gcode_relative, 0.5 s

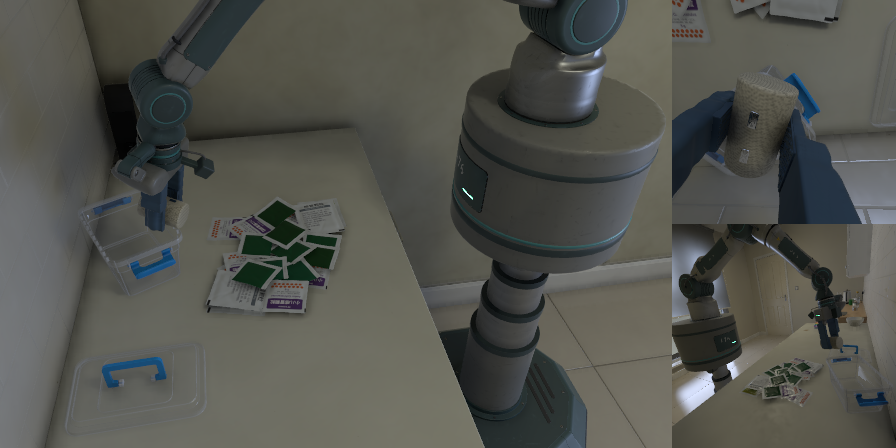R 733 52 907, 21 -11 -97, 43 90 -1, 43. Camera 567 872 1514, -13 -77 -62, -99 17 0

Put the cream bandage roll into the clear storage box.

G91 G1 X68.0 Y-50.1 Z-14.3 A0.2 B0.0 C5.5 S30.0
